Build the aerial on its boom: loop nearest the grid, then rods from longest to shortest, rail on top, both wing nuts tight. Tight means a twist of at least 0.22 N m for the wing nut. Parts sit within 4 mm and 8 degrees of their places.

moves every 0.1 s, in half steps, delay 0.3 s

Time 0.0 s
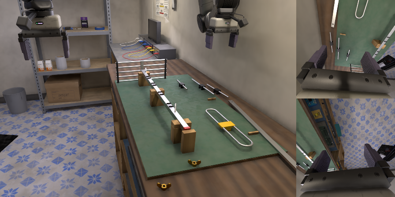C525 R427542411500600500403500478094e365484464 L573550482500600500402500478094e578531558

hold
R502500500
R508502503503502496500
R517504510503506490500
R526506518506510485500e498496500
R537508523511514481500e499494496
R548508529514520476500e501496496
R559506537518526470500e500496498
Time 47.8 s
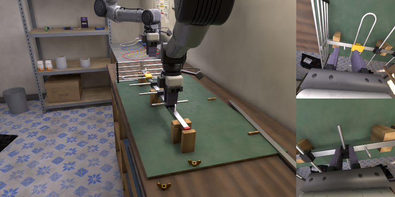C525 R520592438500600500524500403021e525502370 L504570534500600500524500403036e441516586

hold
R500504500498500500517
hold
hold
hold
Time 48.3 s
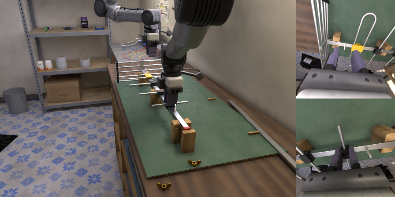C525 R520593438500600500524500403021e525502370 L504570534500600500524500403036e441516586

hold
hold
R500500500
hold
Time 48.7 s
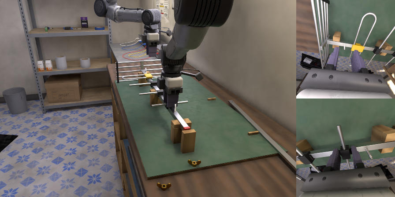C525 R519593438500600500524500403038e525503370 L504570534500600500524500403036e441516586

R502488500
R508466499
R533454495500488500500
R570462490500468500500
R605480487500450500500e585474488
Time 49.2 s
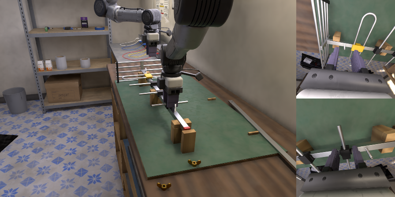C525 R520591439500600500524500403038e525501369 L503570534500600500524500403036e441516586

R621498485500440500500
R628508484500436500500
R628512484500432502500
R628512484500430500500
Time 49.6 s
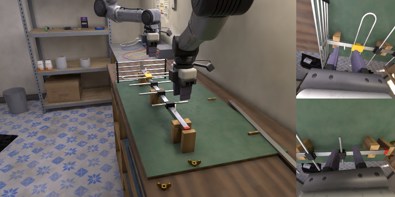C525 R536585436500600500548500412038e540496366 L504570534500600500524500403036e441516586

R626512484500430500500
R626512484500430500500
R628512484500432500500
R621512485500436500500
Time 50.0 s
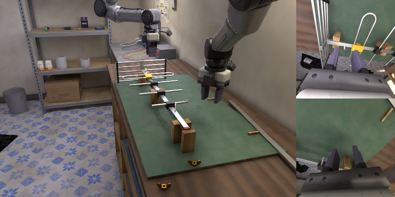C525 R562587433500600500583500445038e554492368 L504570534500600500524500403036e441516586

R609512485500444500500
R591508489500456500500
R566506493500470500500
R539504495500482500500
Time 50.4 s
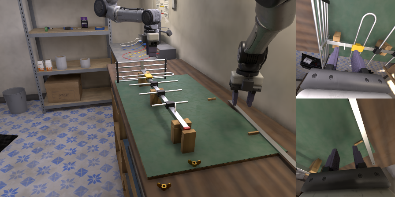C525 R588590429500600500599500489038e565491372 L504570534500600500524500403036e441516586

R518502499500492498500
hold
hold
R500500500
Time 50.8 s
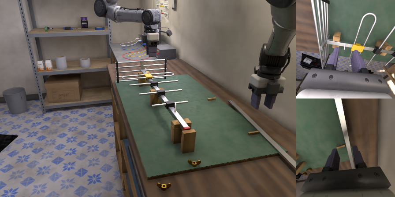C525 R600591428499600500600501508038e569491374 L504570534500600500524500403036e441516586

hold
hold
R498518500
R498536500
R496550501498498502500
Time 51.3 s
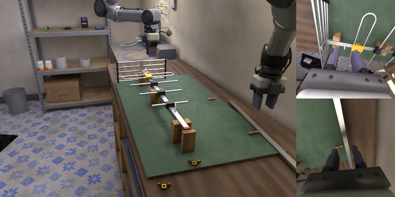C525 R600591428500600500600500508038e569491374 L504570534500600500524500403036e441516586

R498554502e506530527
R498558502500500500500e504530529
R500554500
R498548500
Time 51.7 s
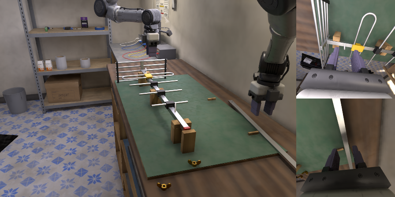C525 R600600428499600500600501509038e570497379 L504570534500600500524500403036e441516586

R498540500
R500530500
R500522500
R502512500
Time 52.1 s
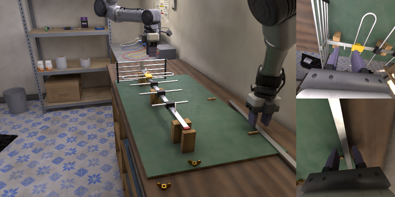C525 R600611428500600500600500509038e569502384 L504570534500600500524500403036e441516586

hold
hold
hold
R500500500500500500462 L500500502500500500488
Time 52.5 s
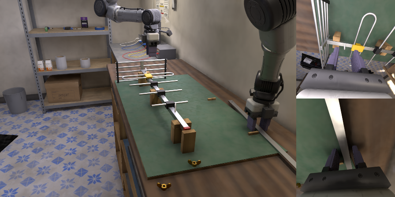C525 R600614428500600500600500509038e569504386 L504570534500600500524500403036e441516586

hold
hold
hold
hold
hold
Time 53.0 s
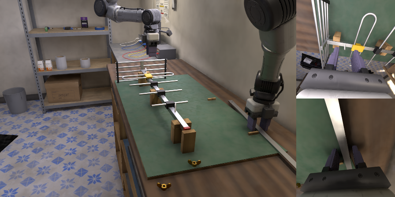C525 R600614428500600500600500509029e569504386 L504570534500600500524500403028e441516587

hold
hold
R498486502 L499496508
R493464503 L494492525
R480444511500498500500 L493490537
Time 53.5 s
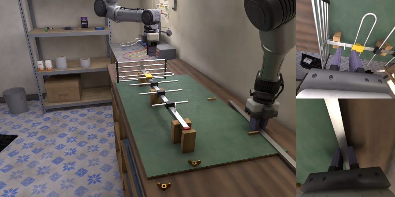C525 R600614428500600500600500509018e569504386 L504570534500600500524500403024e441516587

R454434526 L492490539
R425434542500496500500 L494492529
R406442551500496500500 L494496515
R399448556500496500500
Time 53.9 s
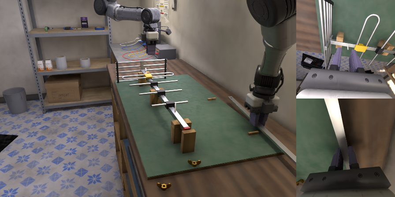C525 R597605430500600500600500509018e568499380 L503569539500600500524500403024e440512593

R397452558500496500500
R395454560500494502500 L502500500
R393458559502494502500
R393464559502494500500
